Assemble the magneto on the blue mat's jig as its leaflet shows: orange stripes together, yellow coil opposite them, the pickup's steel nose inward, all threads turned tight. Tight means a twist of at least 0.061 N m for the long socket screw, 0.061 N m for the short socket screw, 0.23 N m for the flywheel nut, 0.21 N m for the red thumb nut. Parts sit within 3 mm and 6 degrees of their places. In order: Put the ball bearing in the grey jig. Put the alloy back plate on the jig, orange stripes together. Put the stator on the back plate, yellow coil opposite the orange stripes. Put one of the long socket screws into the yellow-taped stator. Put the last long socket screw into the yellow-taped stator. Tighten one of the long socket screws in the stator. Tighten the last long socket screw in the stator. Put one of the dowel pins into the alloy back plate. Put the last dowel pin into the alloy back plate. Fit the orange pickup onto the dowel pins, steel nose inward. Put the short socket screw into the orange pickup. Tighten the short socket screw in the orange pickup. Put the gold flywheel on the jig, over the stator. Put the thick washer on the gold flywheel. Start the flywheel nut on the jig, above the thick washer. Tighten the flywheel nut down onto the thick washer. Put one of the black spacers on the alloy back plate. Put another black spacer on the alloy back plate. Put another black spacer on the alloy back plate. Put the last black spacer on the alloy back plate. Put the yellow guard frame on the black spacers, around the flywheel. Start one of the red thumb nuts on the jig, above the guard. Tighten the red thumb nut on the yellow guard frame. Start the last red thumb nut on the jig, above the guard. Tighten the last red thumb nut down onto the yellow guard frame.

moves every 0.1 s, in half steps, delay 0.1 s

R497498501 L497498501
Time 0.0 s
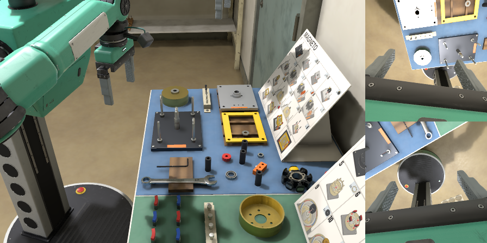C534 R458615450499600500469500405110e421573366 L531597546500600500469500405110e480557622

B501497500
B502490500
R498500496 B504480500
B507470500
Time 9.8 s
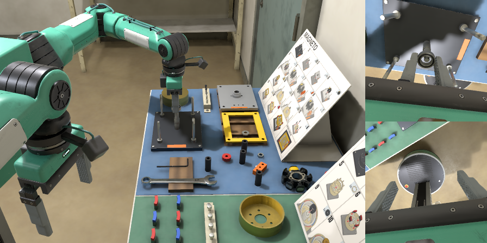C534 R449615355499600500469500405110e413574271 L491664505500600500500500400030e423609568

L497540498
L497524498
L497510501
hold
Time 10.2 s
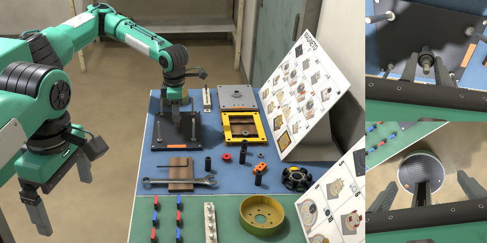C534 R449615355499600500469500405110e413574271 L491673505500600500500500400030e424608568

L498498499
hold
L498500499
L498508499
L498520499
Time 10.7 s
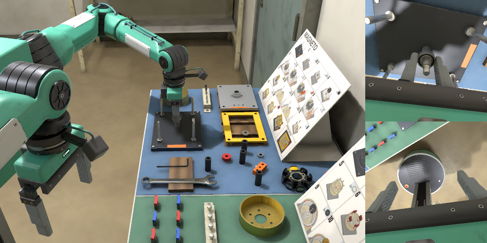C534 R449615355499600500469500405110e413574271 L491673505500600500500500400030e424608568

L498532499
L498540499
L498534499e514488497
L498520499e511488498
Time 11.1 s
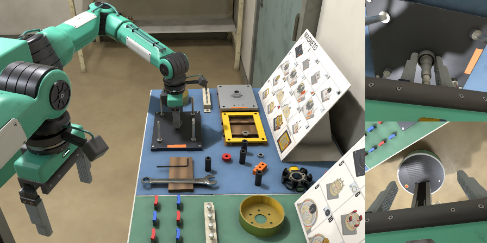C534 R449615355499600500469500405110e413574271 L491680505500600500500500400030e426607568

L497508498e508492498
hold
hold
L497498501
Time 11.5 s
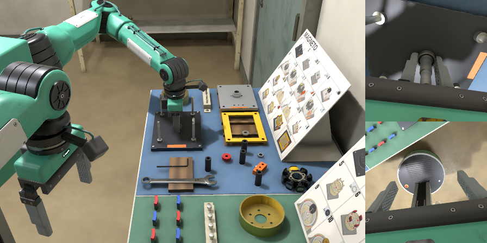C534 R449615355499600500469500405110e413574271 L491683505500600500500500400030e427605568

L497498501500500500514
hold
hold
hold
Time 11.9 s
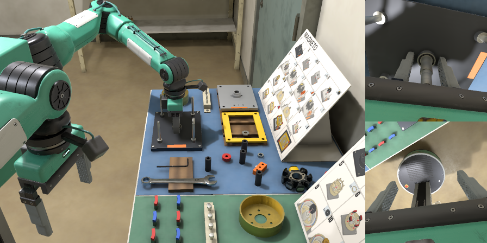C534 R449615355499600500469500405110e413574271 L491683505500600500500500400044e426605568

L498496499
L498484499
L498466499
L498434499
L501408503
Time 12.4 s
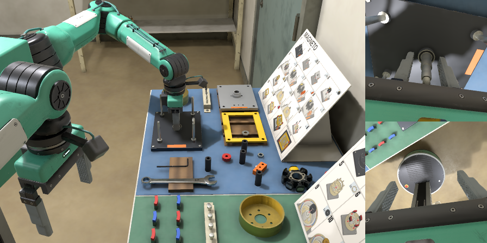C534 R449615355499600500469500405110e413574271 L491678505500600500501500400044e426606568

L514400514
L535408531500502500500
L564436552500504500500
L586466570502506501500
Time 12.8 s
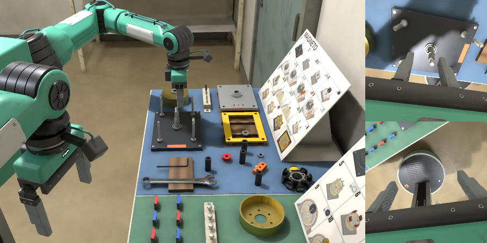C534 R449615355499600500469500405110e413574271 L499657512501600500499500400044e425605568

L598486580502508501500
L600498584500508500500
L598504583501506498500
L600506581501506498500
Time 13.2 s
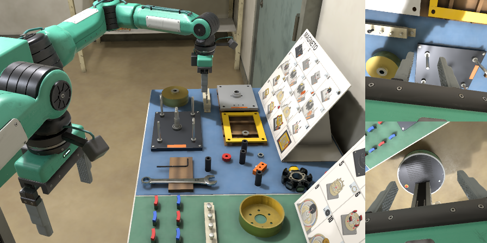C534 R449615355499600500469500405110e413574271 L518656528499600499494499400044e432602566

L600512581501508498500
Re503502502 L598520580501508498500e572474464
L586532572e572478461
L571536560502504497500e564484461
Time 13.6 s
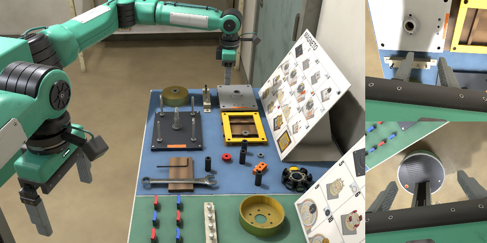C534 R449615355499600500469500405110e413574271 L541661548499600499489499401044e450597558

L542538538
L519530518
L503516507
hold
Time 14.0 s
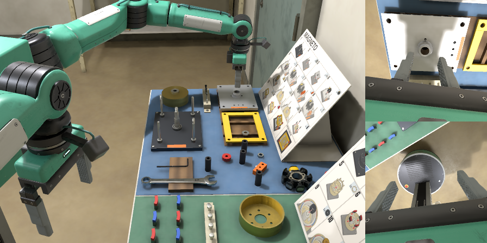C534 R449615355499600500469500405110e413574271 L547667554500600499487499401044e455596555

L498498499
hold
hold
hold
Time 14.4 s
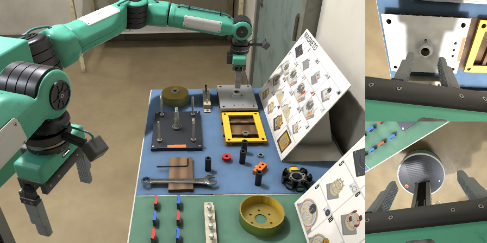C534 R449615355499600500469500405110e413574271 L547668554500600500487500401044e456596555

hold
L497496498
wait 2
L497506501
L496518502
L497532501502502501500
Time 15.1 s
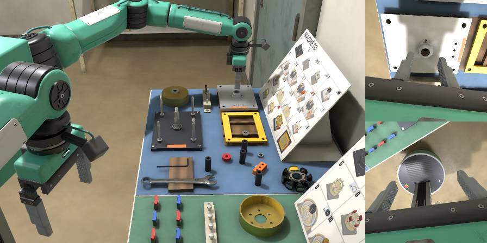C534 R449615355499600500469500405110e413574271 L547669554500600500487500401044e456597555

L497540501
L497534501
L496522499
L497510498
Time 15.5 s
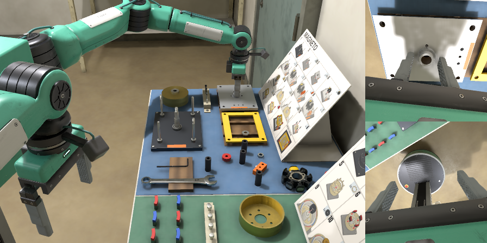C534 R449615355499600500469500405110e413574271 L547677554499600501487500401044e457598554

hold
L498496499
L498496499498500499460
L498496499498500499460
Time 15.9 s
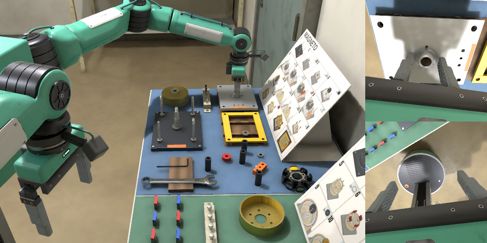C534 R449615355499600500469500405110e413574271 L547678554500600500487500401044e457599554

L497496501500500500462
hold
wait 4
L497482498
L495464497
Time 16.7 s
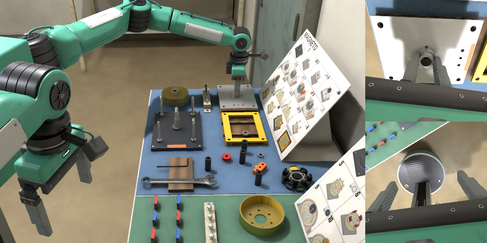C534 R449615355499600500469500405110e413574271 L547678554500600500487500401026e457599554

L488430489501500498500
L472400477
L446398454
L424414434
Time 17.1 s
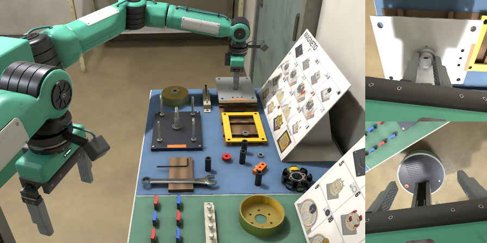C534 R449615355499600500469500405110e413574271 L543663551500600501487501401026e449597559

L409440424
L402462417
L398480412
L396488411
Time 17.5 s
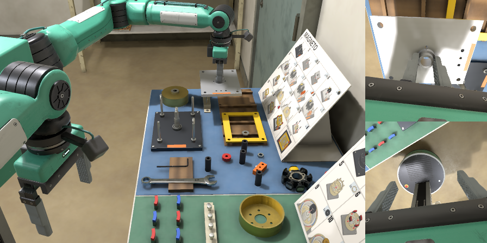C534 R449615355499600500469500405110e413574271 L524653534500600501487501401026e435601565

L396492411e458522513
L398494412500500500500e466522508
L405496419e474518507
L415498429
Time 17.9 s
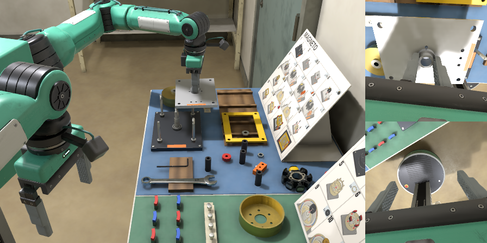C534 R449615355499600500469500405110e413574271 L505653517501600501487501401026e428605568

L439500447
L463500468
L481498485
hold
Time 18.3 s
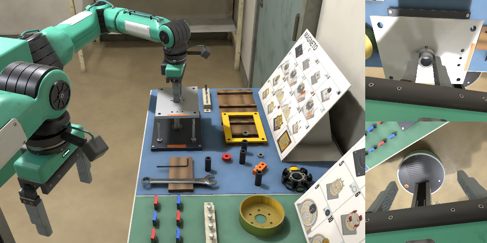C534 R449615355499600500469500405110e413574271 L492654505500600501487501401026e424606568

L497494498
hold
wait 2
L498498496
L498504496
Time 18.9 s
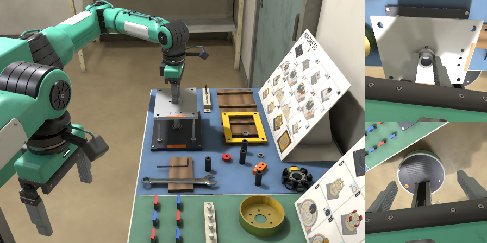C534 R449615355499600500469500405110e413574271 L491654505500600500487500401026e424606568

L497508498
L496504499
hold
L498494499
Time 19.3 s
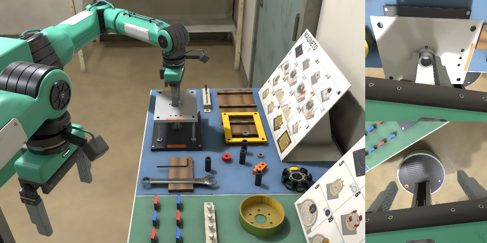C534 R449615355499600500469500405110e413574271 L491656505500600501487501401026e424606568

hold
L498496499
L497508498
L497522498
L497538498
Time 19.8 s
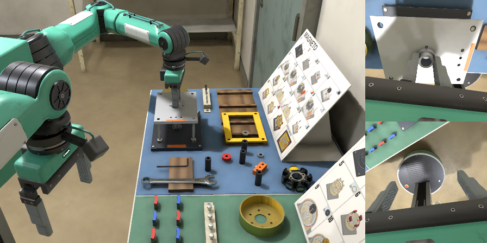C534 R449615355499600500469500405110e413574271 L491658505500600501487501401026e424606568

L497550498
L497552498
L497548498
L497536498
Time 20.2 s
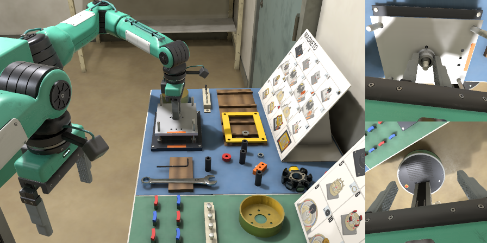C534 R449615355499600500469500405110e413574271 L491671505500600501487501401026e425606568

L497522498
hold
L497496498
L497496498500500500500
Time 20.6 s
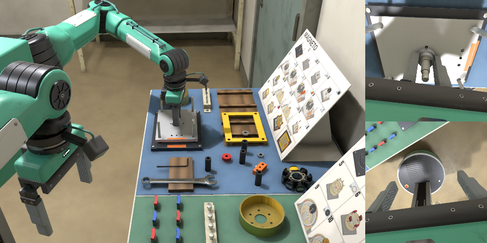C534 R449615355499600500469500405110e413574271 L491676505500600500486500401026e425605568

hold
L498494499
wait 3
L497496498500500500516
hold
hold
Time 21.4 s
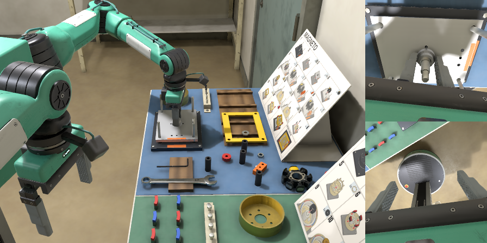C534 R449615355499600500469500405110e413574271 L491675505500600500486500401042e425605568

hold
hold
L498488499
L498474499
L499448497
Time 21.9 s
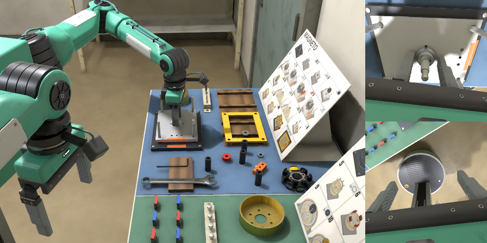C534 R449615355499600500469500405110e413574271 L491675505500600500486500401042e425605568

L503426495500500500505
L524426478500498500500
L551442457500494500512
L578462437502492501500
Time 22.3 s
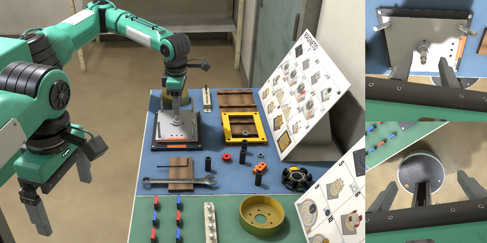C534 R449615356499600500469500405110e413574271 L494661503500600500487500401047e428604567

L595478424500492500508
L600490420500490500500e619454433
L600496420500490500508e612456426
L600498420499490497500e607468415
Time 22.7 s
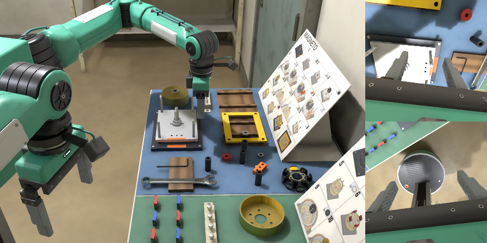C534 R449615355499600500469500405110e413574271 L514656488499600500494500400064e453595556

L600504420499490497508e598476412
L602506419498490499500e593484404
L601506421498492499508e584488400
L601510421499492497500
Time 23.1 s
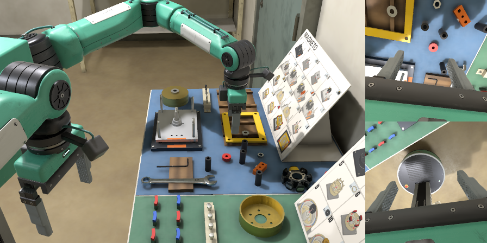C534 R449615355499600500469500405110e413573271 L537657471499600500502500400080e475589537

L601512421501490498508
L600518423501490498500
L597526423499490497506e556520374
L586536433499492497500e545526376
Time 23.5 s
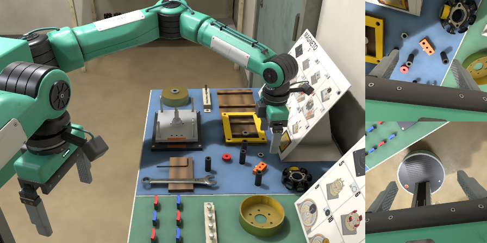C534 R449615355499600500469500405110e413574271 L560659453499600501509501400096e491591513

L573544445499492497500
L547544466
L522534486
L507520500
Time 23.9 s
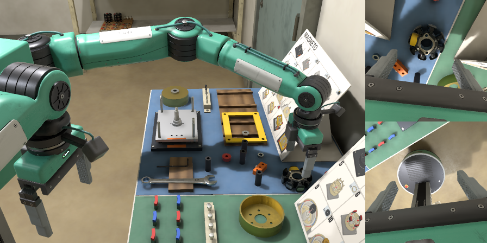C534 R449615355499600500469500405110e413574271 L577669441499600500514500401102e499598489

hold
hold
hold
hold
hold
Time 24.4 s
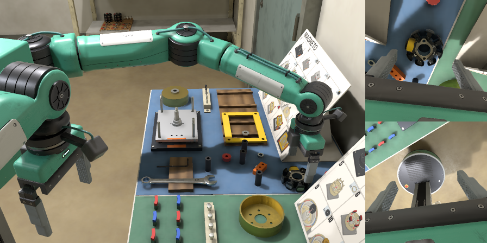C534 R449615355499600500469500405110e413574271 L578671441500600500514500401102e499599488

L498498503
hold
L496498502
hold
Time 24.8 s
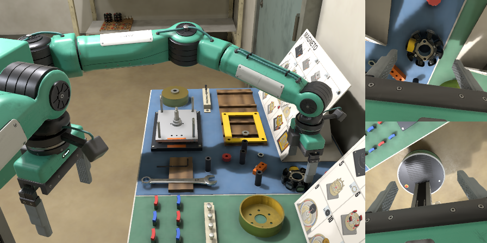C534 R449615355499600500469500405110e413574271 L578671441500600500514500401102e499599489

hold
L499506502500508500500
L499518504500516500500
L499536504500518500500
